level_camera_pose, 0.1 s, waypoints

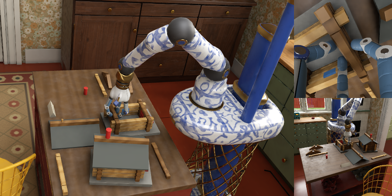R 26 991 1265, -6 100 -2, -78 -3 63, 26, tips 0 -20 146, 20 12 147, -17 9 145. Base. Camera 1077, 10 57 82, 99 -17 0
R507748566494600498422497563026t500500500i500500500m500500500 B500500500

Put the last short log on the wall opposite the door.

R507748566494600497422497562030t500498500i501501500m499501500 B501500500
